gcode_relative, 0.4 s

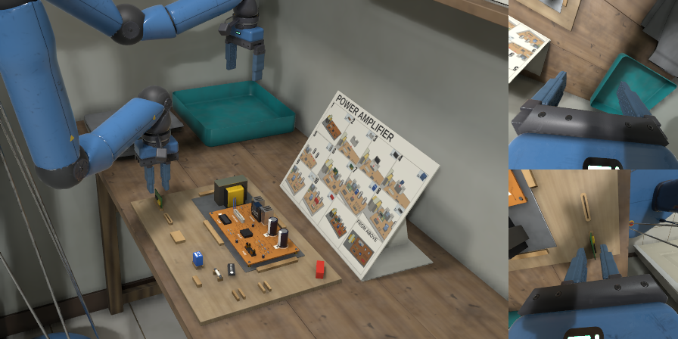R 377 25 72, 0 0 -100, -100 -1 0, 27. L 680 187 276, 0 0 -100, -29 96 0, 94. Base. Camera -13 -1243 870, 40 77 -49, 90 -44 4

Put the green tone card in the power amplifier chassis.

T1 G91 G1 X-0.6 Y0.0 Z-20.4
